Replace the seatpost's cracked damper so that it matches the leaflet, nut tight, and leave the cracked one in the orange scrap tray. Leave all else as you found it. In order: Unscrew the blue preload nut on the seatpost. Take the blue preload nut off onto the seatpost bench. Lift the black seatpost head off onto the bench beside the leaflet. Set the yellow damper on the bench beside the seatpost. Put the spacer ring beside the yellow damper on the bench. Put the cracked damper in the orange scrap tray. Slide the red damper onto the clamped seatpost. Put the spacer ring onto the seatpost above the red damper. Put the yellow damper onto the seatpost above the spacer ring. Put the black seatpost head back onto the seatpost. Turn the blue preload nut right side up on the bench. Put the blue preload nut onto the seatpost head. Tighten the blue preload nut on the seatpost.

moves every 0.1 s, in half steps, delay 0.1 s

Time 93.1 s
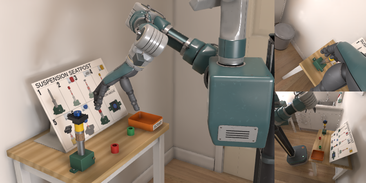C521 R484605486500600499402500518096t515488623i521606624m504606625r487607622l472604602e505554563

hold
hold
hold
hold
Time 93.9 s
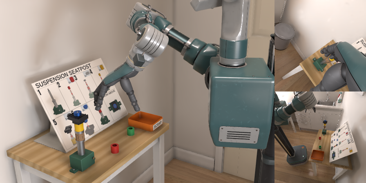C521 R484605485500600499402500518096t515488623i521606624m504606625r487607622l472604602e506554564

Ri498500500m500481499r500489501l500498501
Ri496500500m500456485r500458494l502476507
Ri495500500m502445462r502437467l506446496
Rm502460457r503451448l507440468
Ri498500500m502484470l505463455
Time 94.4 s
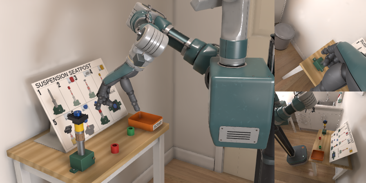C521 R484605485500600499402500518080t515488623i517606624m504560608r488561612l474575609e506554564

Rl501490466
Rm500499494l500500486
Ri500499500m500500495r500500495l500501494
R491502512500502500500t500506501i500494501
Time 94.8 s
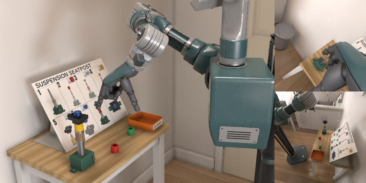C521 R484605485500600499402500518072t515488623i515605624m506544578r490540571l478538563e506554564

R475504531500506500500t500511501i500489501
R455506554500510500500t500512501i500486498
R441510569502512500500t500511499i500486492
R434512577502514500500t500511493i500486484
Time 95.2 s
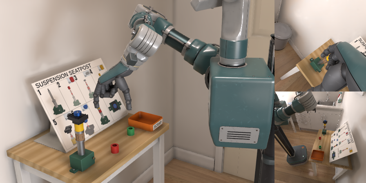C521 R479605491500600499403501522055t515498624i515593625m506544574r490540566l479539560e508557569

R434512577502514500500t500513485i501489486
R436512575502514502500t500510484i501490491
R436514575500514502500t501509489i501497497e524522537
R436518575500512502500t500504495i500497499
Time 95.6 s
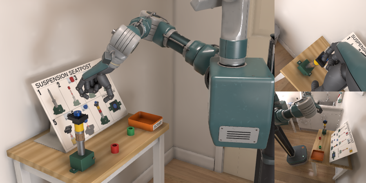C521 R464608508501600500405501532031t516514611i516576608m506544574r490540566l479539560e512564580

R436522575t500503498
R447528564502504500500t500501500i500499500
R464530546t501506499i501495499m500500499r500501498l500500498
R481524523t500501500i500499500m500499500r500501500l501500500
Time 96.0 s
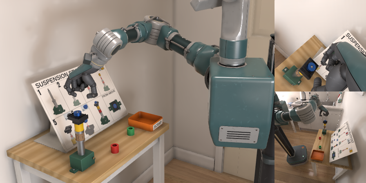C521 R451613524501600500407501538024t516519606i517573607m506544574r490540566l479539560e516569586

Rt500503499i500496499r500500499l501500500
Rt500499501i499502501m500500501r500500501l500500501
Ri500502501
hold
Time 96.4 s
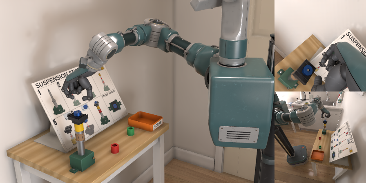C521 R448616527501600500408500538019t516522606i517570607m506543574r490540566l479539559e517572587

Ri500501500
hold
R502498494
hold
R502498494
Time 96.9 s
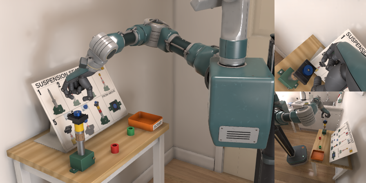C521 R448616527500600500408500538022t516521607i517572608m506544575r490540566l478539560e517572587

hold
hold
R500508496500512502500
R498518494500524502500
R498524492500528500500e477498477
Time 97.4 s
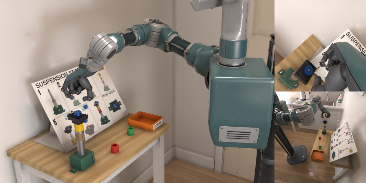C521 R448617526500600500409500541022t516521607i517572608m506544575r490540566l478539560e516572587

R496522492500528500500
R498520492502530500500
R498522492502530500500
R498522492500530500500
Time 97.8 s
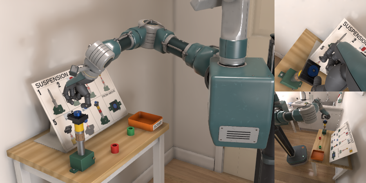C521 R447622525500600500420500560022t516521607i517572608m506544575r490540566l478539560e511572582

R498520492500532500500t500501500
R500512494500544500500e476486463
R500504496500558502500e476458449
R500496498502570502500e479438435
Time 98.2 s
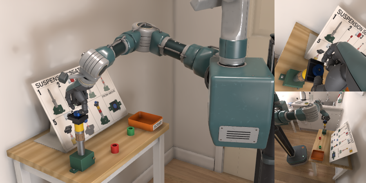C521 R447626524501600500438501579021t516522607i517572608m506544575r490540566l478539560e505572575

R502496498502574500500e481436427
R502496498500560500500e489448439
R502496500500538502500e494468462
R502498500500518502500
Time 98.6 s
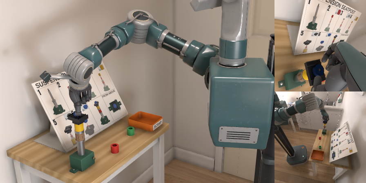C521 R446626524500600500482500598021t516522607i517572608m506544575r490540566l478539560e502559561

hold
hold
hold
R502502496t500501499i500499499
R502506496t501504499i501495499m500500498r500500498l500500498
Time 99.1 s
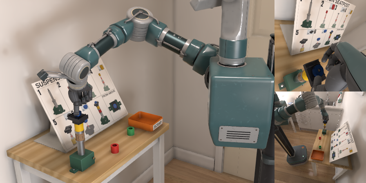C521 R447626524500600500490500600021t516522607i517572608m506544575r490540566l478539560e501558559

R504510498t500501500i500498500m500500499r499500500l501500500
R504510498t500505499i500496499m500500498r500500498l501500498
R502510498t500498500i500502501m500500501r500500501l500500501
R500510498t500498500i500502501
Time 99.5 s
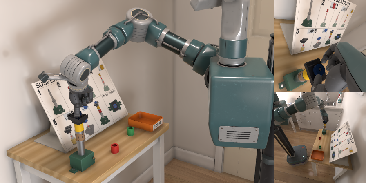C521 R447628524500600500490500600016t517525606i517569607m506544573r490540565l479539559e501559560

R502512498l500500501
R502512496
R502508498
R502498498
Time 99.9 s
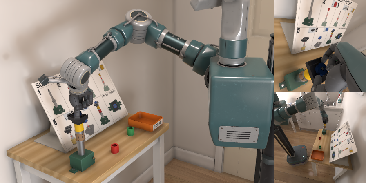C521 R447630524499600500490500600019t517523606i517571607m506544574r490540566l479539560e501560560

hold
Ri499501501
hold
hold
hold
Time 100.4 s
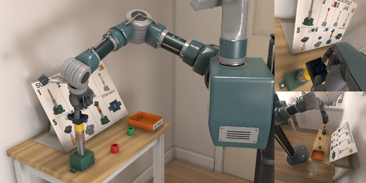C521 R447630524500600500490500600019t517523606i517571608m506544574r490540566l479539560e501560560

R502498496500500498500
R502496496t500502500i500497500
R500496498t501508501i501491500
R500496498t501511500i502488500
Rt501510500i501492500
